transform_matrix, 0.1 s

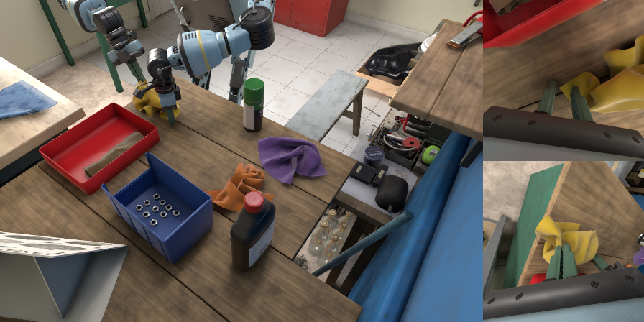R 487 -54 76, 10 42 -90, -45 83 33, 2. L 571 111 15, 1 0 -100, -76 -64 0, 27. Base. Camera 1253 670 750, -60 -26 -75, -39 92 -1
right matrix: -0.887 -0.450 0.101 0.487 -0.373 0.829 0.418 -0.054 -0.272 0.333 -0.903 0.076; gripper: 0.002
left matrix: 0.644 -0.765 0.007 0.571 -0.765 -0.644 -0.004 0.111 0.008 -0.003 -1.000 0.015; gripper: 0.027
base: 0.000 0.000 0.000

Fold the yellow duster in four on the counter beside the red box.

right gripper: 0.000
left matrix: 0.644 -0.765 0.008 0.571 -0.765 -0.644 -0.004 0.111 0.008 -0.003 -1.000 0.012
